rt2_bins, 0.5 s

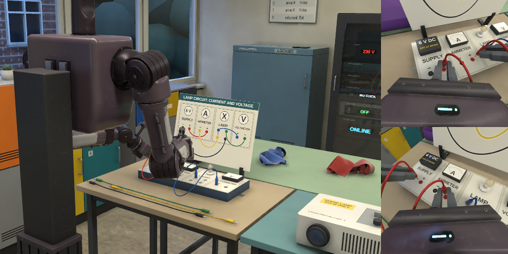R 602 30 950, 64 45 -62, 58 -81 1, 11. L 602 152 947, 70 -32 -63, -41 -91 0, 11. Base. Camera -906 -1023 1546, 81 54 -23, 56 -83 2

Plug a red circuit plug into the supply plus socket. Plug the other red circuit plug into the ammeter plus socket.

0 127 126 107 128 128 128 255 128 127 108 128 128 128 255 128 128 128
